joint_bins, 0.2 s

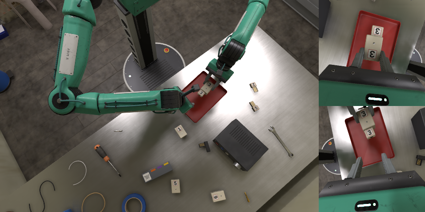R joints 63 49 -77 107 88 -63 144, 549 -145 169, 2 48 -87, 100 -4 0, 50. L joints 55 29 -73 103 -114 67 -13, 549 -3 131, 9 -46 -88, -98 -19 -1, 39. Torso joints 783. Camera 714 -377 1032, -25 12 -96, 60 80 -5

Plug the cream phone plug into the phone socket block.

128 130 129 128 129 128 126 116 115 128 127 139 90 127 182 68 128
